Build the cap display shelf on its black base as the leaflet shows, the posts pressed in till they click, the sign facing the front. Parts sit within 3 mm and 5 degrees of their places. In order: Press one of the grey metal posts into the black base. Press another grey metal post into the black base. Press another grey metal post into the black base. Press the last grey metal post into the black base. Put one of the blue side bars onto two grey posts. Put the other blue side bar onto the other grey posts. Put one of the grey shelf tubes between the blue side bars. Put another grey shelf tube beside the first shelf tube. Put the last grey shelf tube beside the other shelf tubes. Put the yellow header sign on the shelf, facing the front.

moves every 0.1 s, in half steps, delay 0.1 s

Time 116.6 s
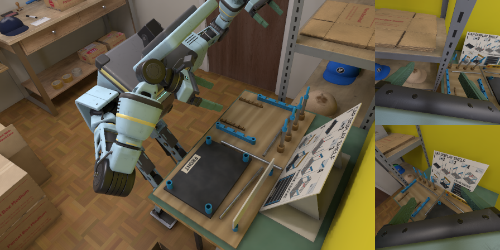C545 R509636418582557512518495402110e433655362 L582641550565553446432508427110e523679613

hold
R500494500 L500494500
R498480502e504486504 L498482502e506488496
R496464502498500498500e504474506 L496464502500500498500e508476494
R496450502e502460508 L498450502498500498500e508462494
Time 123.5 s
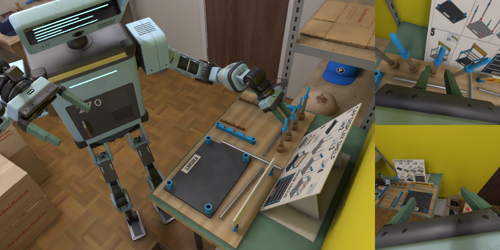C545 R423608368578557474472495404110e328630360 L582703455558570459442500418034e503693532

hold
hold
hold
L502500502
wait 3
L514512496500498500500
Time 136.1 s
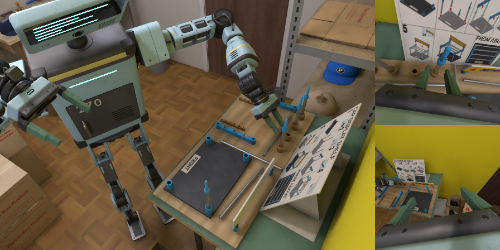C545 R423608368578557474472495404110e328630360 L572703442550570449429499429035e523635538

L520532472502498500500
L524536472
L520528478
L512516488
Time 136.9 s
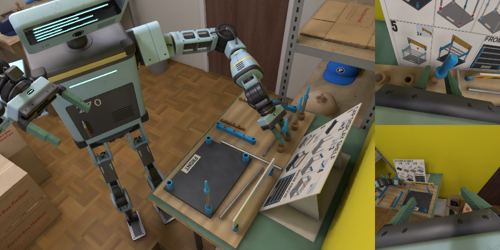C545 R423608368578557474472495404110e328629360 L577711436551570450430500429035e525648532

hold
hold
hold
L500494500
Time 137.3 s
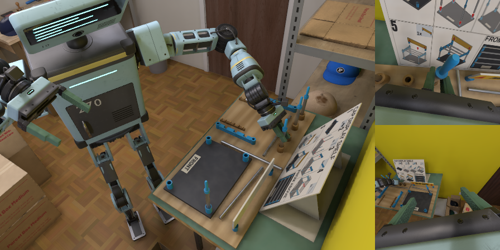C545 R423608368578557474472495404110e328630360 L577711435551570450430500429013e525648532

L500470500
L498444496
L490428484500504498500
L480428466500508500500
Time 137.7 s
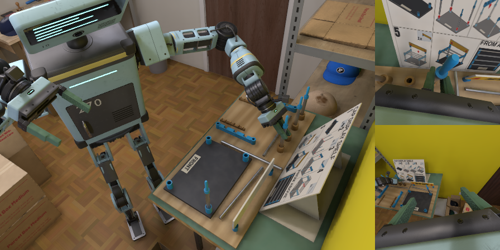C545 R423608368578557474472495404110e328629360 L577705435551570450430500429014e525646533

L466444444500512500500
L450464426500518500500
L436478428500520500500e508530464
L424482444498522500500
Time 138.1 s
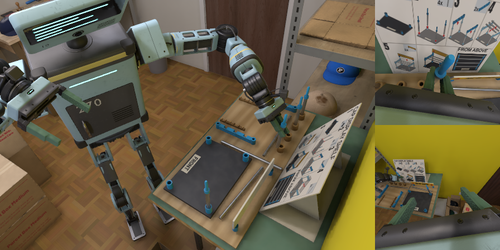C545 R423608368578557474472495404110e327630360 L570693424546570446424500435013e526649528

L410488476498522500500
L404494506500522500500
L408504526500520500500
L416516532500518502500
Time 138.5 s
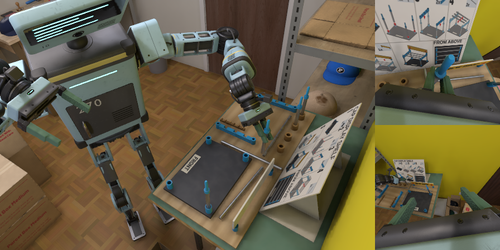C545 R423608368578557474472495404110e328630360 L551690418537570439414500448013e526648528

L444526524500512502500
L472530512500508502500
L490522504
hold
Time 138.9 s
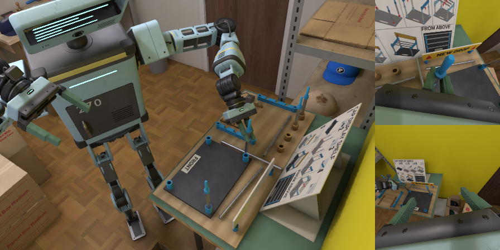C545 R423608368578557474472495404110e328630360 L539695423531570435410500457013e525642534

hold
hold
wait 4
L500500498
hold
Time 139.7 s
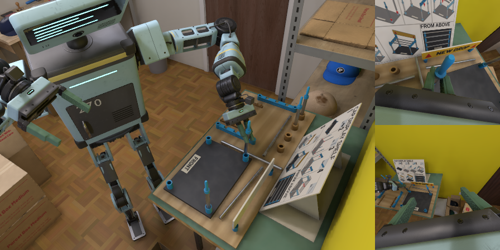C545 R423608368578557474472495404110e328630360 L538696423530570435410499457013e525642534

hold
L500500500500500498500
L500502500496500496500
L498506498492500494500
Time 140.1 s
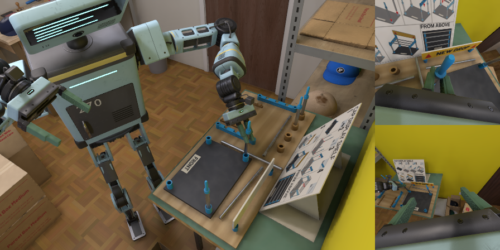C545 R423608368578557474472495404110e328630360 L539696423531570435410500457013e525643534

L498506500
L500506500
L500506500498500500500
L500508500
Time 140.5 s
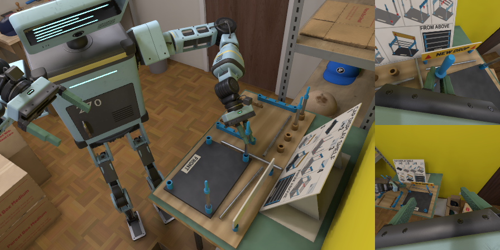C545 R423608368578557474472495404110e328630360 L538697422532567433410501457013e525643534

L500512502500500500500
L500516500
L500520500
L500522500
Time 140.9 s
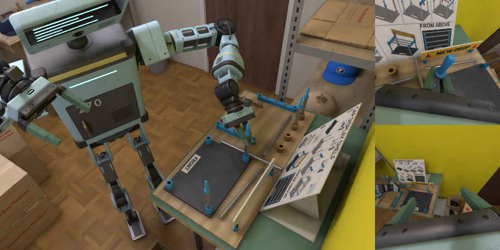C545 R423608368578557474472495404110e328630360 L538699423532566433410500457013e525643534

L500522500
L500520500
L500520500
L500518500
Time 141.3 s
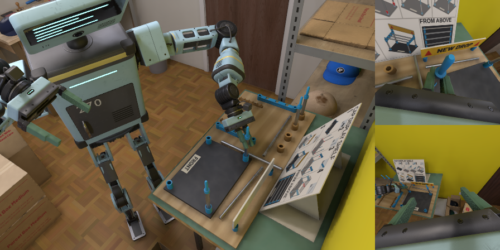C545 R423608368578557474472495404110e328630360 L538704423532566432410500457013e525646533

L500520500
L500526500
L500528500
L500530500
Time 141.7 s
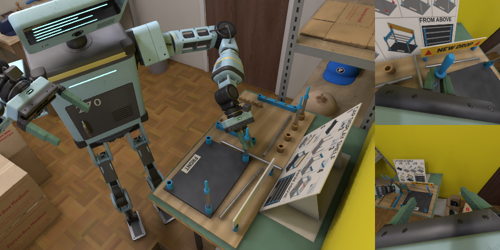C545 R423608368578557474472495404110e328630360 L538705423533565432410501457013e525646533

hold
hold
L500516500
L500504500
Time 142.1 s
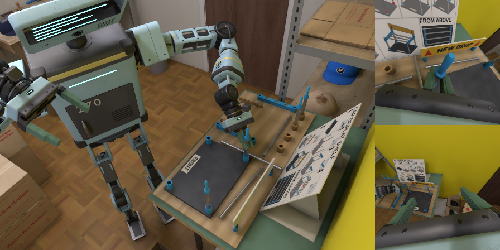C545 R423608368578557474472495404110e328630360 L538705423533565431410501457013e525646533

L500498500
L500494500
L500492498
hold
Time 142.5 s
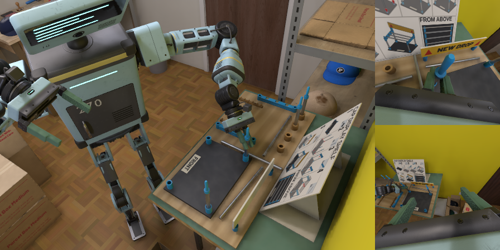C545 R423608368578557474472495404110e328630360 L538705423532566432410500457013e525646533

hold
hold
L498500500
hold
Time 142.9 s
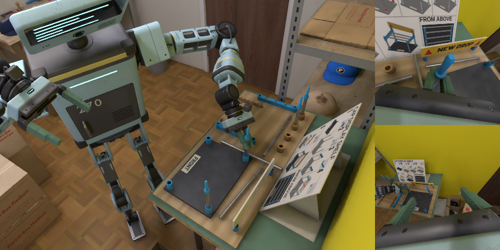C545 R423608368578557474472495404110e328629360 L538705423532566432410500457013e525646533

hold
hold
L500500500
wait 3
L500500500500500500519
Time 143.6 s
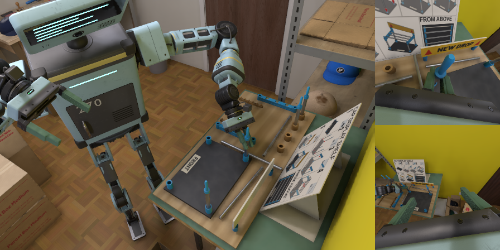C545 R423608368578557474472495404110e328630360 L538705423532566432410500457013e525646533

hold
hold
hold
hold
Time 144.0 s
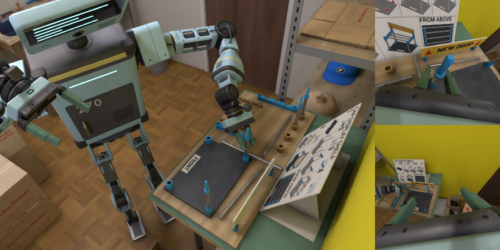C545 R423608368578557474472495404110e328630360 L538705423532566432410500457032e525646533

L492496516
L482490540
L494484556
L524480560500500500503
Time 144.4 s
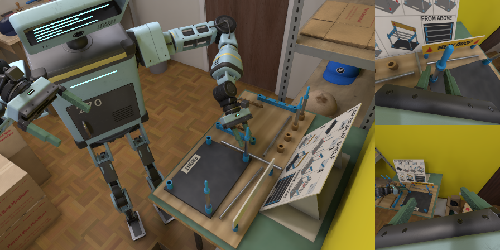C545 R423608368578557474472495404110e328630360 L536703428532566432410500457032e524641536

L546480568502496500500
L556484582502488502500
L560490588502482502500e466444542
L566498590504478502500e468474542
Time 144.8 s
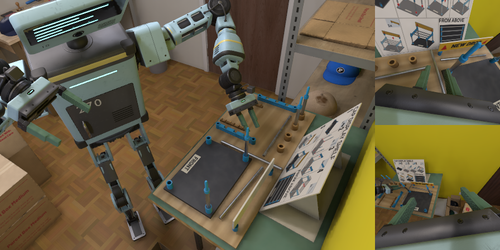C545 R423608368578557474472495404110e328630360 L546699444536567435412500452035e519622543

L576504580504478502500e476490534
L588508570504480502500
L598510556502482502500
L602508548502484502500
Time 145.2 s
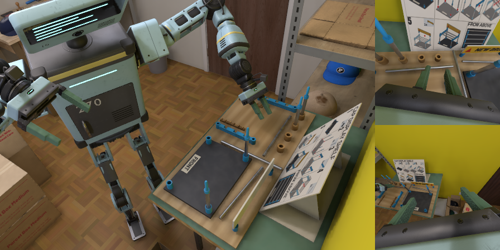C545 R423608368578557474472495404110e327629360 L564700461544569443421500439035e514618550

L598506538502486500500
L592506534502488500500
L582506530502490500500
L568504526502492500500
